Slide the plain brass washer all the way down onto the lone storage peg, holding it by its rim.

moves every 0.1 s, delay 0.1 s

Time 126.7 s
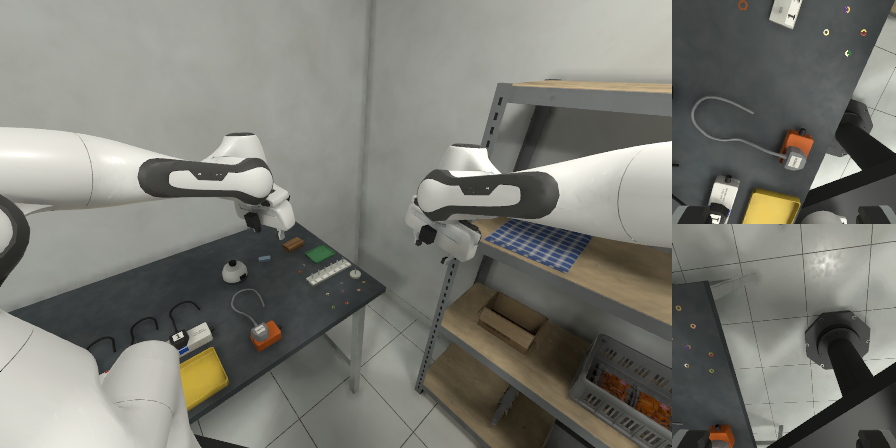C531 R563611396491600502553506415080e594537280 L449609417511599503585492448080e393541308

hold
L506504502500501500500
L514510506500502501500
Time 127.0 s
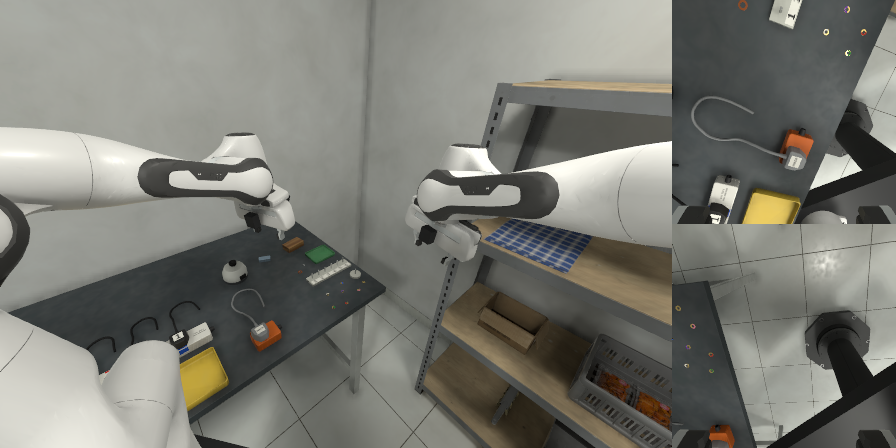C531 R563611396491600502553506415080e594537280 L449609417511599503585492448080e393541308

L525518510500503501500
L534525514500504501500
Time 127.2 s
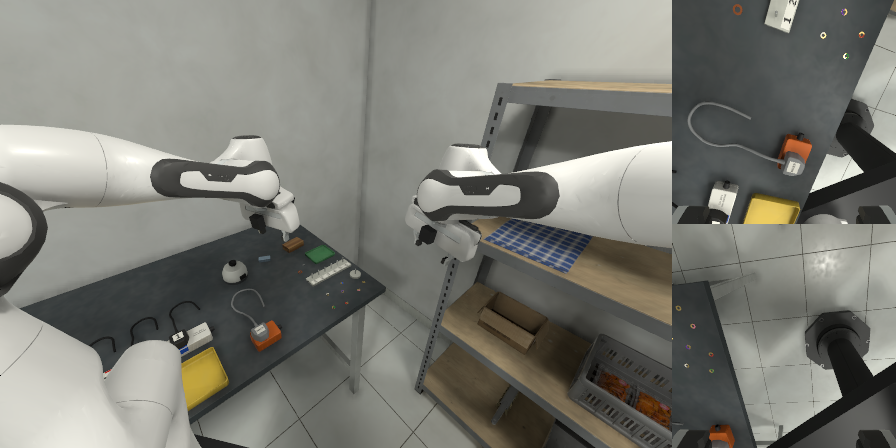C531 R563611396491600502553506415080e594537280 L453612419510599502584493446080e396540310

L540529516500505502500
L542530517501505502460
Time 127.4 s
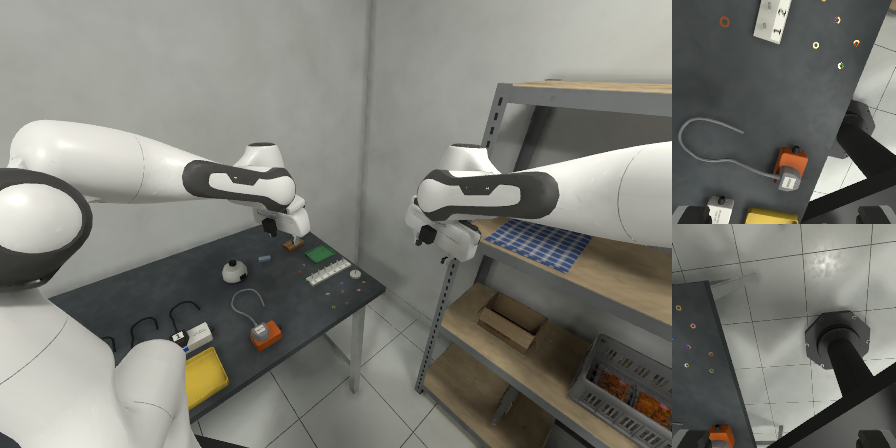C531 R563611396491600502553506416080e594537280 L461618422509600501582493443080e404538314

L541529517501505502460
L541528518501505502460
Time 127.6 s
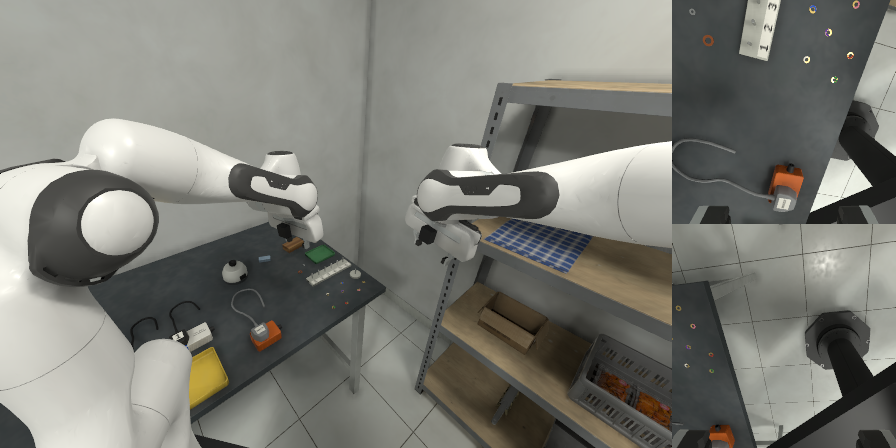C531 R563611396491600502553506415080e594537280 L470624425508600501580494440048e420537318

L543529518502505501476e568520512
L540531518501505501500e539520522
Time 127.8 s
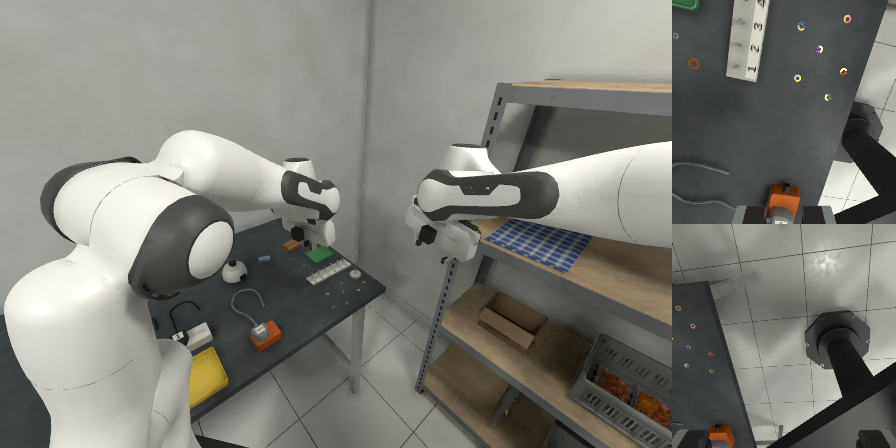C531 R563611396491600502553506415080e593537280 L479630429506600501577496436016e441540319

L538531517500505501500e527520526
R501500500 L542531516500505501500e524522526
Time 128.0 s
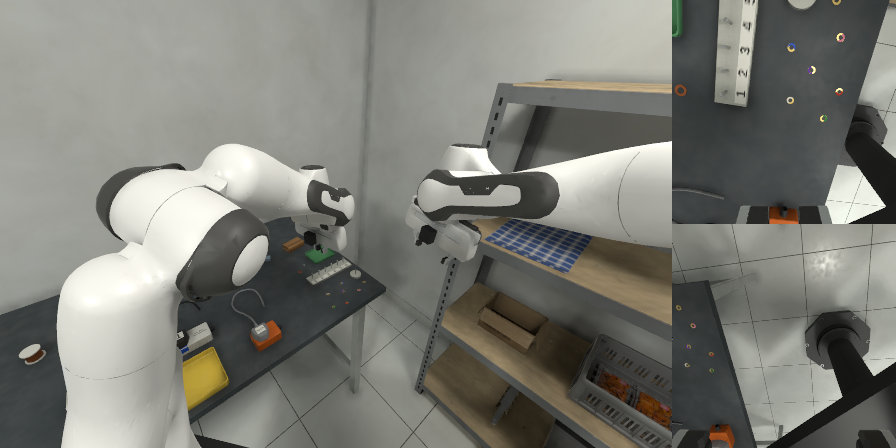C531 R563611396491600502553506415080e594537280 L488637433505600501575497434016e451545323

L542531516501505501500e524525526
L540531518501505501500e524527525
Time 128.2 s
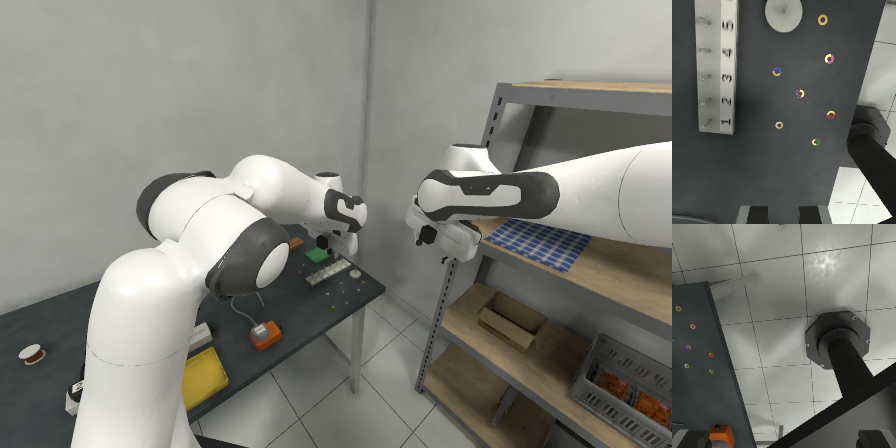C531 R563611396491600502553506415080e593537280 L495642435504600500573497431016e456550329

L541530517500505500500
L541530517500505500500
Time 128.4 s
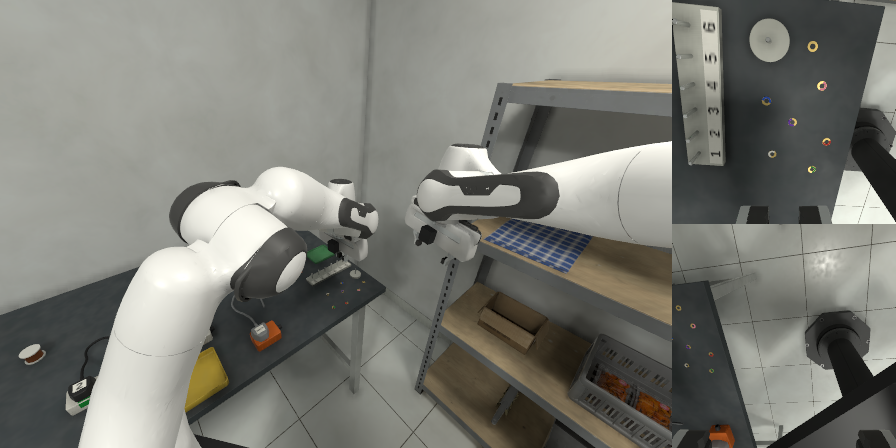C531 R563611396491600502553506415080e594537280 L506650440502600500569499428016e462556334

L539532517501505501500e516534526
L537535515501505501500
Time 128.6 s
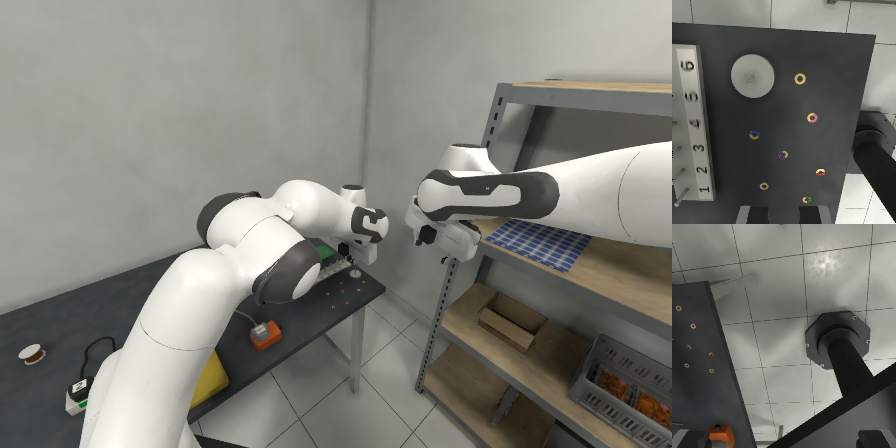C531 R563611396491600502553506415080e594537280 L515657444501600500566499425016e467564340

L528534512500505500500
L518532507500504500500e504525517
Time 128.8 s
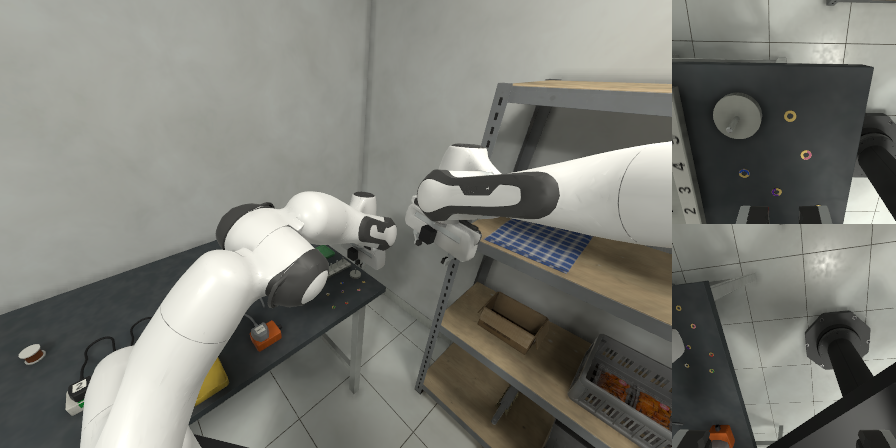C531 R563611396491600502553506415080e594537280 L523665447500600500564500423016e470572345

L507521505
L501509503
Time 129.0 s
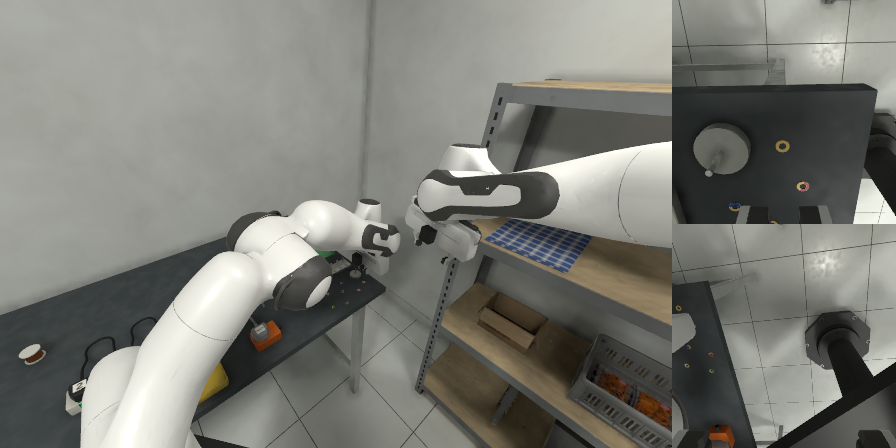C531 R563611396491600502553506415080e594537280 L526671448499600499562500421016e472578349

hold
L500499500
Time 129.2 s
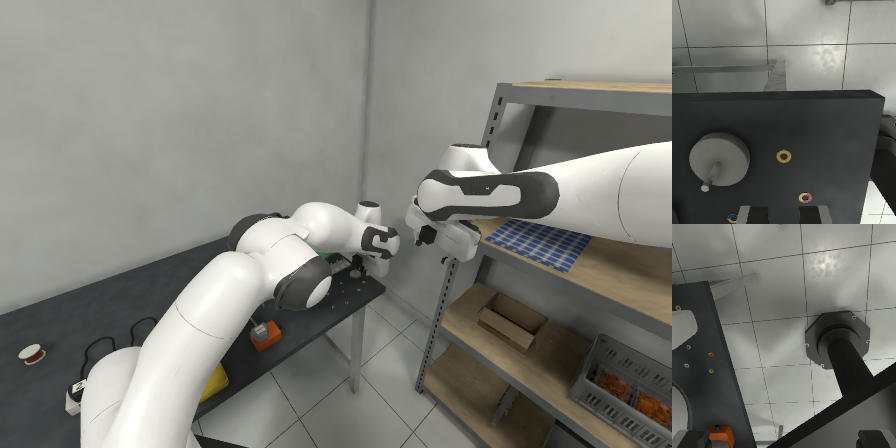C531 R563611396491600502553506415080e594537280 L526672448500600500562500421016e471579350

hold
L500505500
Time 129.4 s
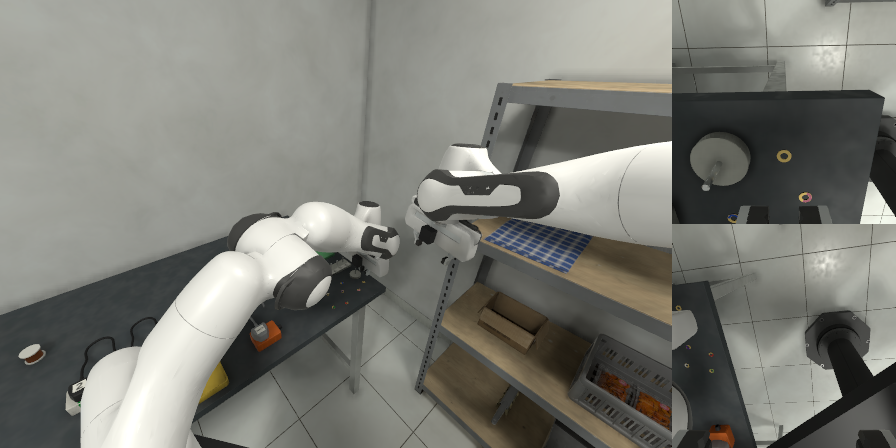C531 R563611396491600502553506415080e594537280 L526672448500600500562500421016e471579350

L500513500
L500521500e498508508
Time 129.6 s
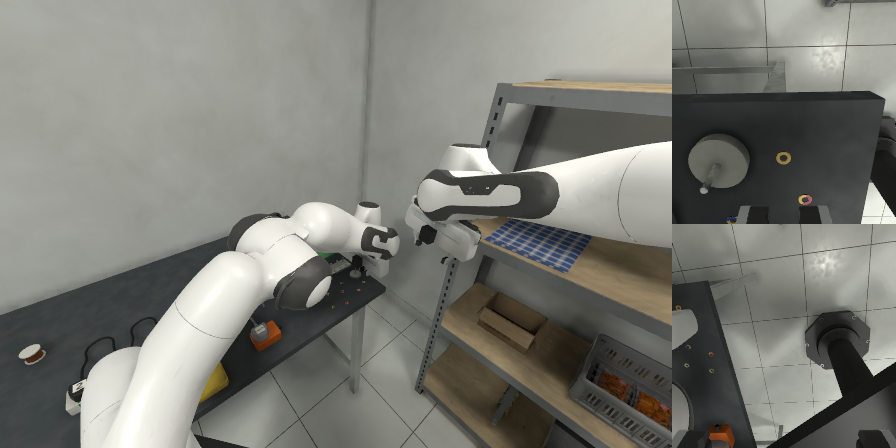C531 R563611396491600502553506415080e594537280 L526673448500600500562500421016e471579350

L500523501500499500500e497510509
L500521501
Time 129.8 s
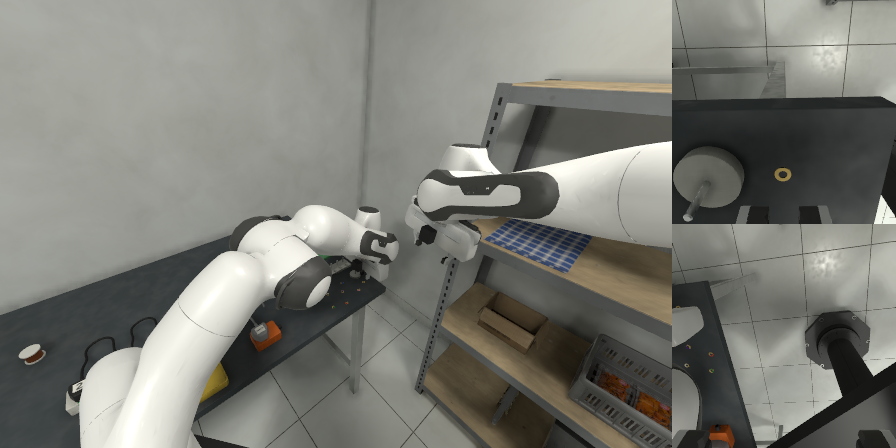C531 R563611396491600502553506415080e593537280 L526677448500600500562500421016e471581352

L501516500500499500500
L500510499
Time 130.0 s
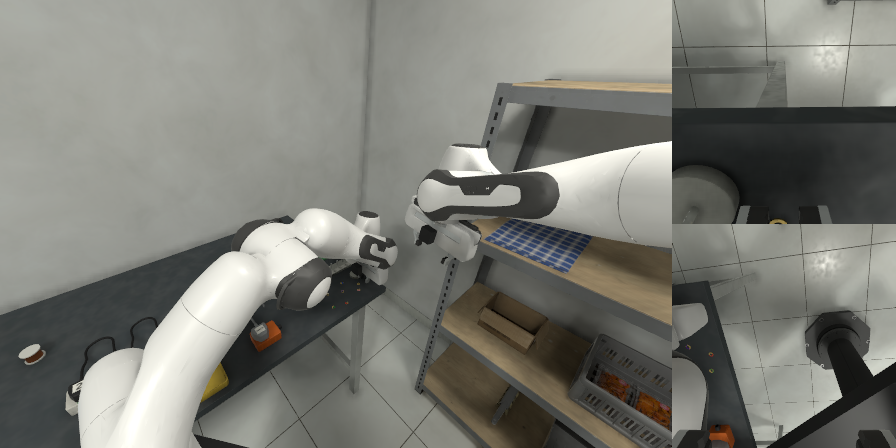C531 R563611396491600502553506415080e594537280 L526682448500600500562500422016e471584353

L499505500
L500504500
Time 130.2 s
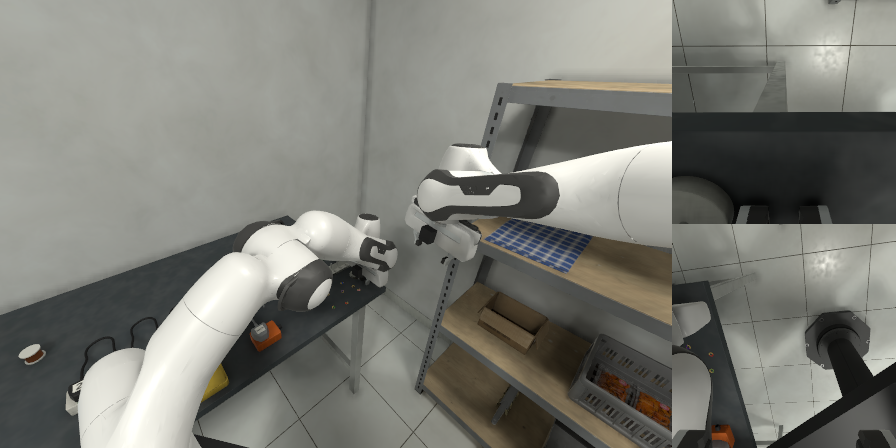C531 R563611396491600502553506415080e594537280 L526685448500600500563500422016e472585354

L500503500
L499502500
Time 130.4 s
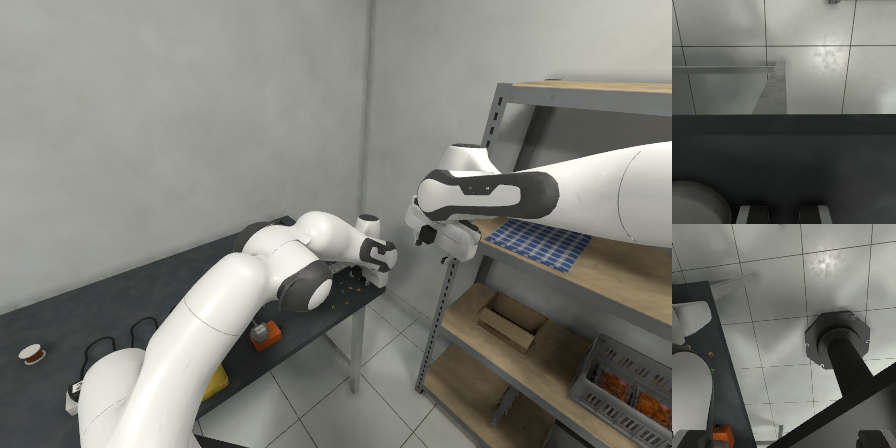C531 R563611396491600502553506415080e594537280 L526685448500600500563500422016e472585354

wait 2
L499495500500500500500
L497489499500501500500
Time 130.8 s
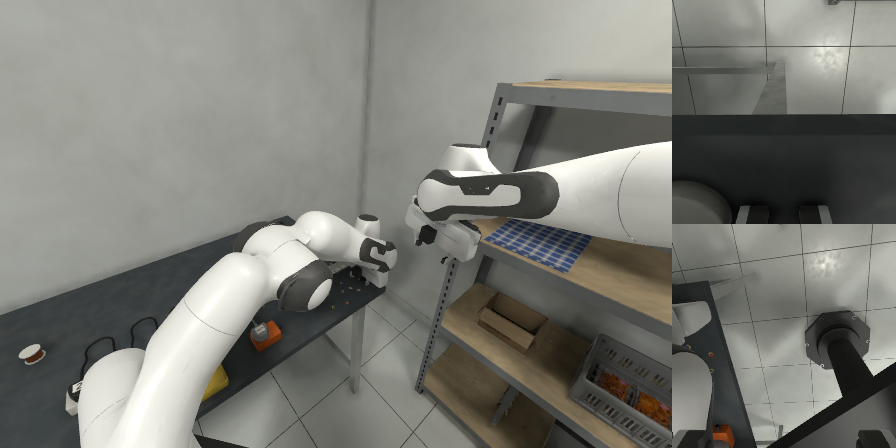C531 R563611396491600502553506415080e594537280 L526685448500600500563500422016e472585354

L489486494500504500500e490480497
L481489489500507500500e482473498
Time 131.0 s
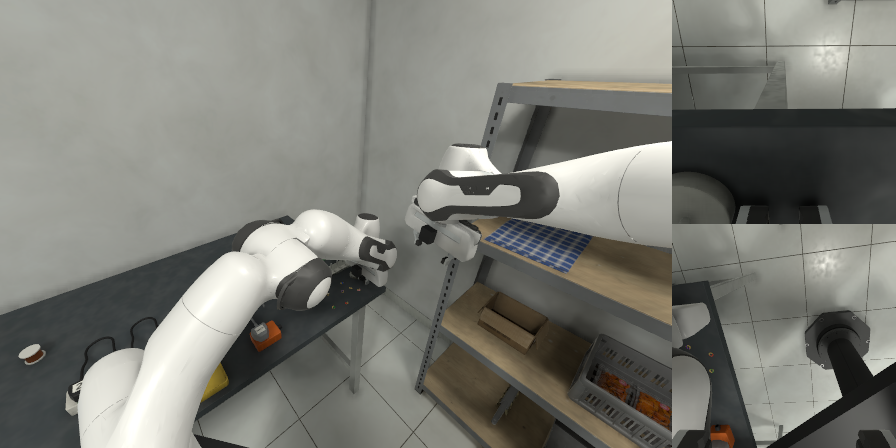C531 R563611396491600502553506415080e594537280 L526683448500600500562500422016e471584353

L477495486500508500500e478474499
L478499486500508500500e479478500
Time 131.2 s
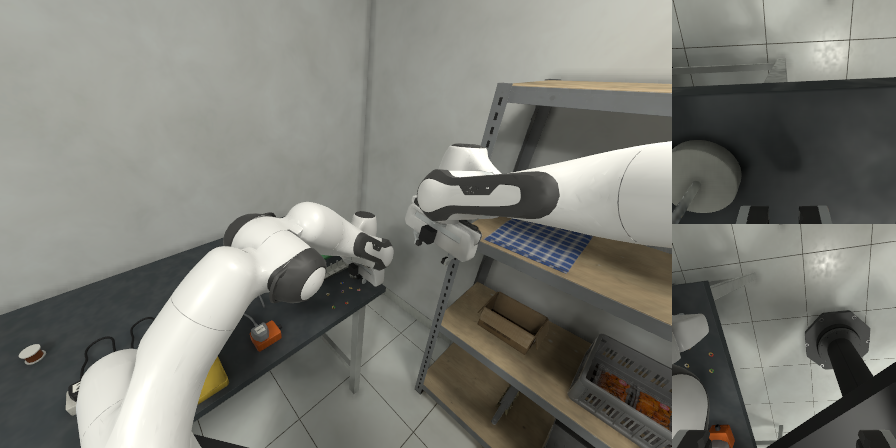C531 R563611396491600502553506415080e594537280 L521681446500600500558500419016e467578353

L482504488499505500500e484486501
L487507493499502500500e490494502
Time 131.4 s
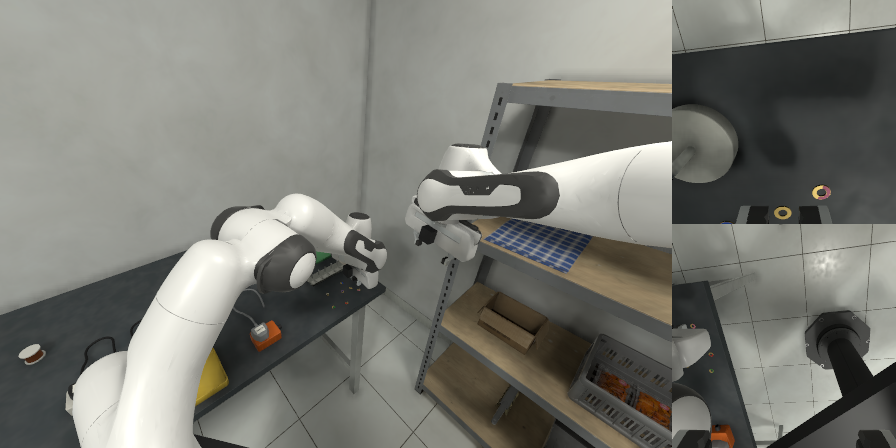C531 R563611396491600502553506415080e594537280 L517680443500600501553501415016e463573353

L493510496e494500504
L497509499e496502505
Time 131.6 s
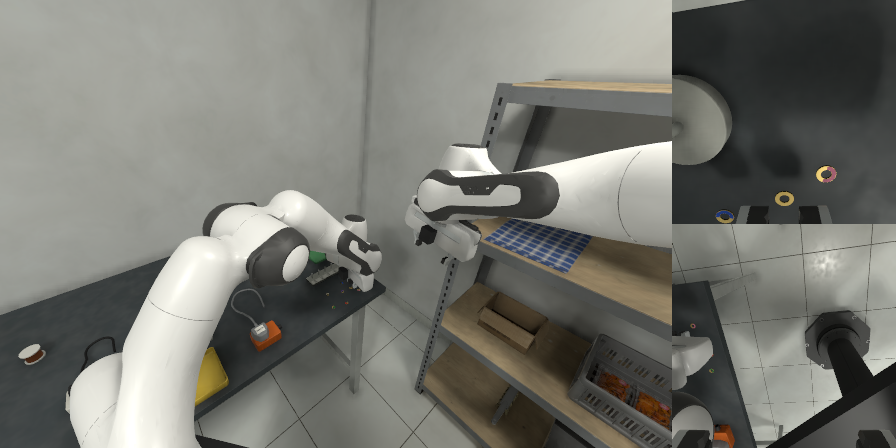C531 R563611396491600502553506415080e594537280 L514682441500600500551500414016e460571353

L499507500e497503505
L500504500e496502504
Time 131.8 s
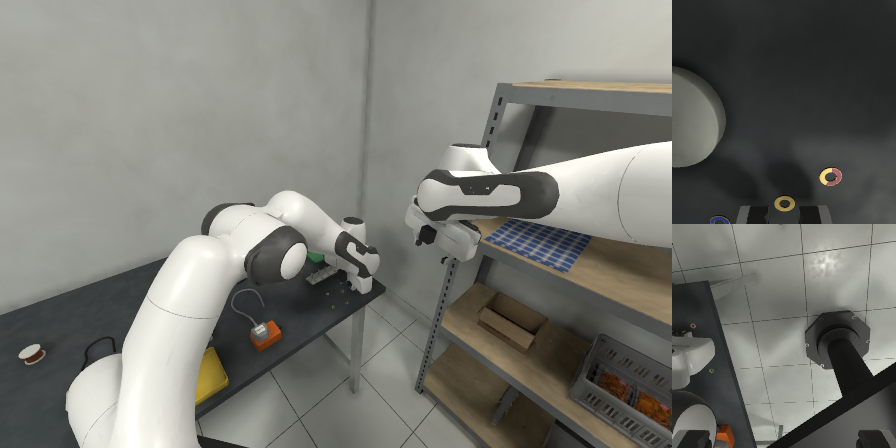C531 R563611396491600502553506415080e594537280 L513684441500600500551500414016e460572354

L500502500e496501503
L500502500e496501503
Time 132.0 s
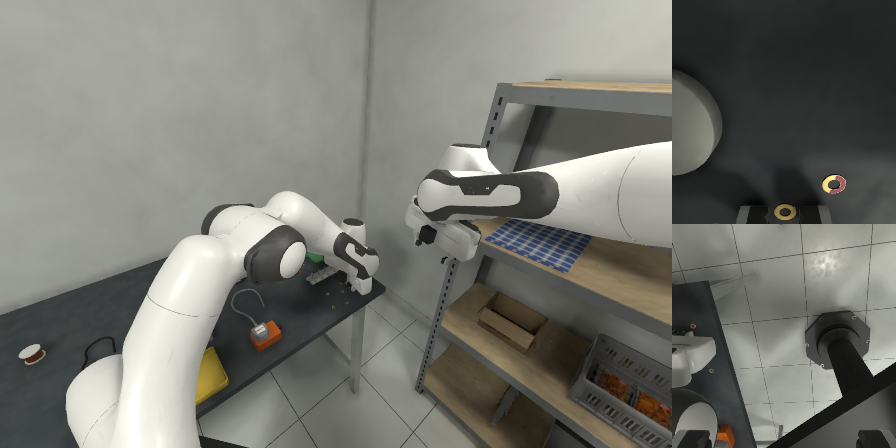C531 R563611396491600502553506415080e594537280 L513685441500600500551500414016e459572355

hold
hold
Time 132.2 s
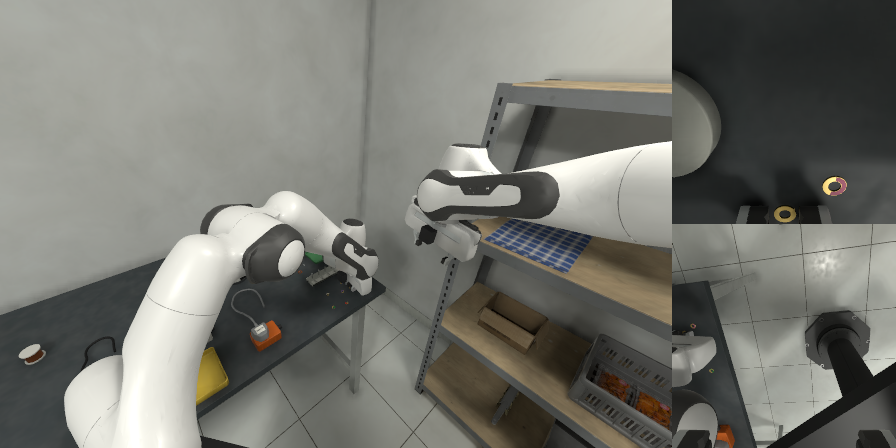C531 R563611396491600502553506415080e594537280 L513685441500600500551500414016e458572356

hold
hold
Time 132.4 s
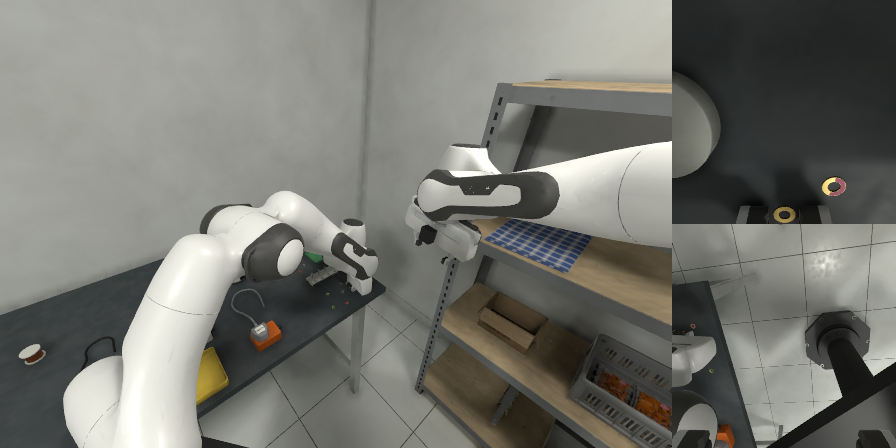C531 R563611396491600502553506415080e594537280 L513685441500600500551500414016e458572356

L500501500500500500495e496500502
hold
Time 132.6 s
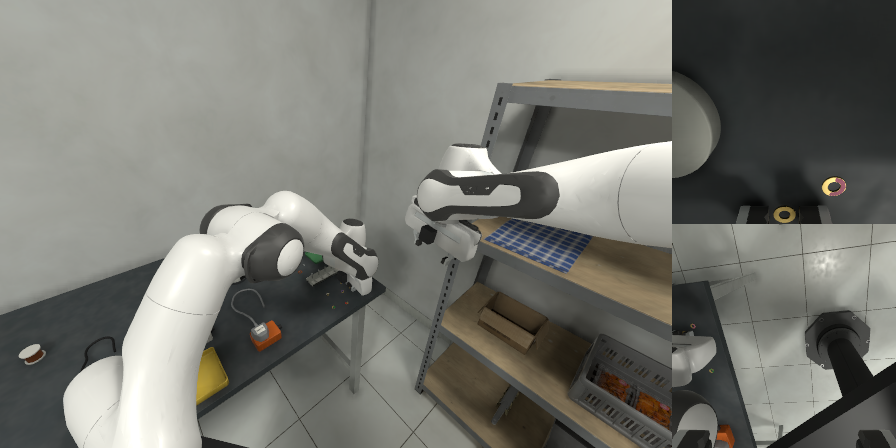C531 R563611396491600502553506415080e594537280 L513685441500600500551500414016e458572356

hold
hold
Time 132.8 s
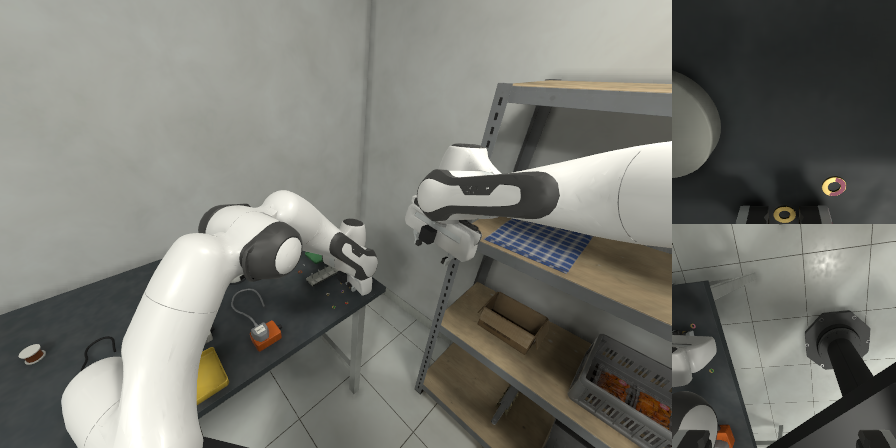C531 R563611396491600502553506415080e594537280 L513685441500600500551500414016e457572356

hold
hold
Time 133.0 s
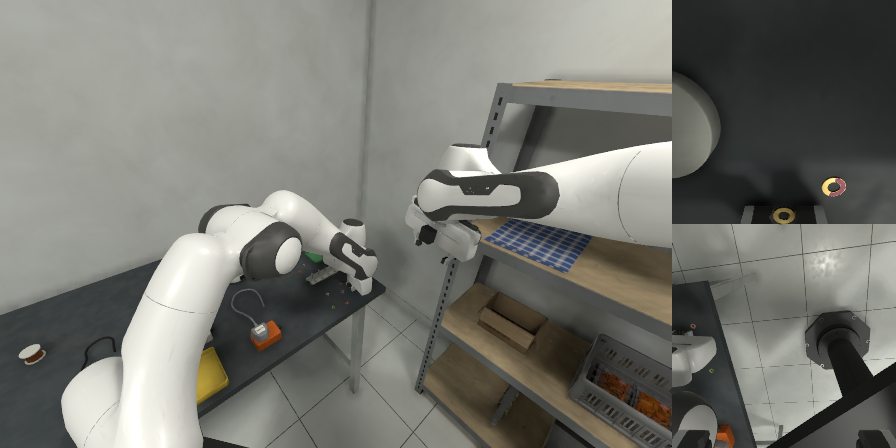C531 R563611396491600502553506415080e594537280 L513685440500600500551500414011e457572356

hold
hold
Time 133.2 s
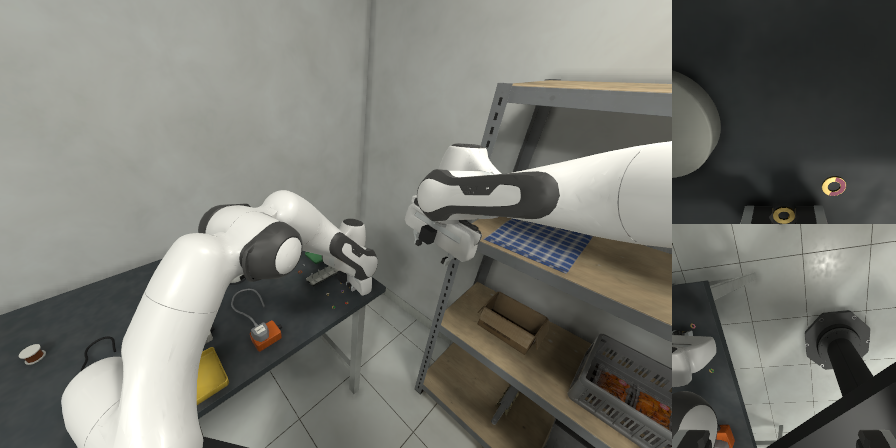C531 R563611396491600502553506415080e594537280 L513685441500600500551500414012e457572356

L503501495
L506501489e498497499
L511501483e497495498
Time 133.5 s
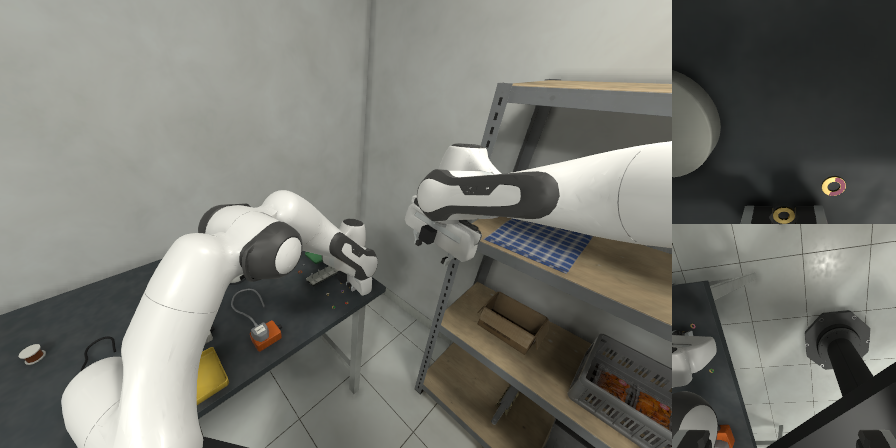C531 R563611396491600502553506415080e594537280 L513685440500600500552500414012e457572356

L512501480e500494496
L513501479
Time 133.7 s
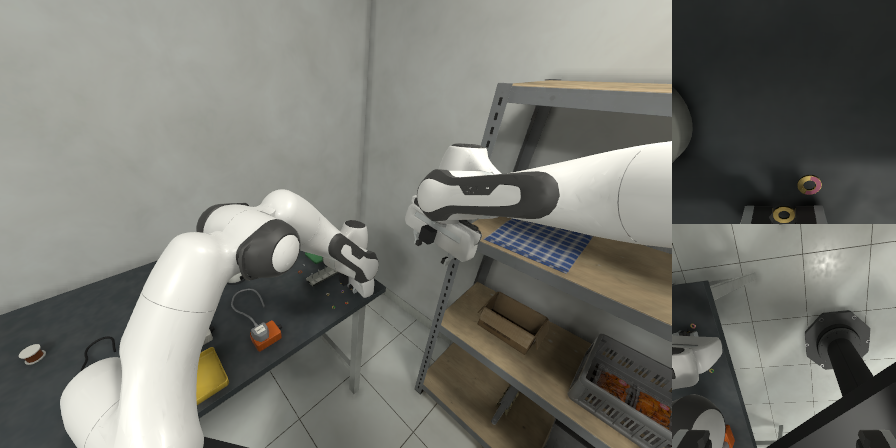C531 R563611396491600502553506415080e594537280 L515685437500600500552500414012e456571356

L513501479
L512501481
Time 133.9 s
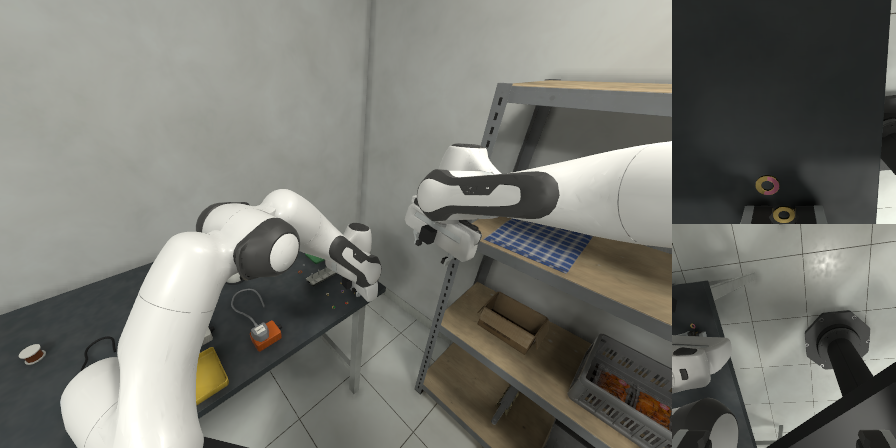C531 R563611396491600502553506415080e594537280 L518685432500600500551500414012e457569354

L511501482
L509501486
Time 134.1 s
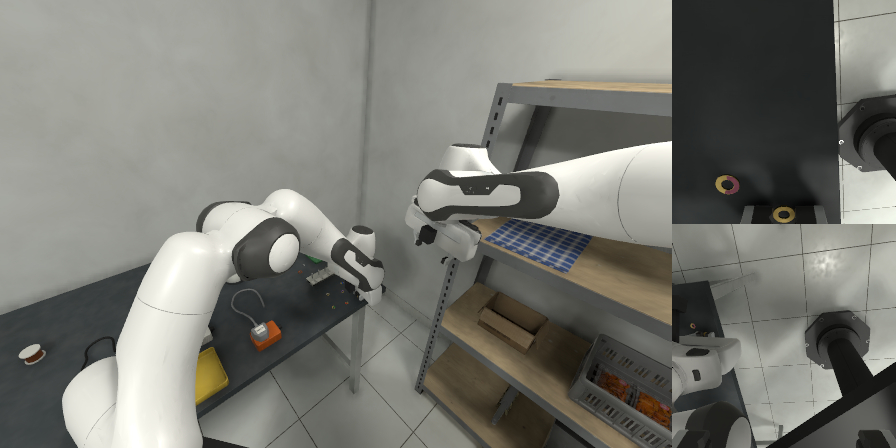C531 R563611396491600502553506415080e594537280 L520685428500600500552500414012e457568353

L506501489
L504501494
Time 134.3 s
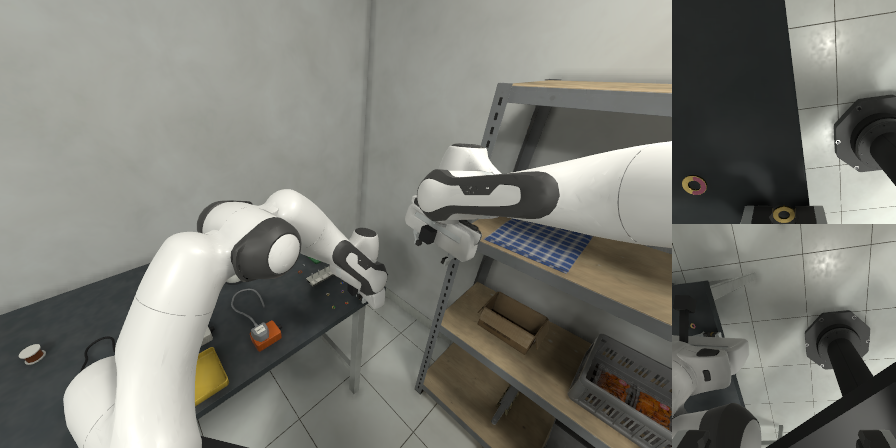C531 R563611396491600502553506415080e594537280 L522685425500600500552500414011e458567352

hold
hold
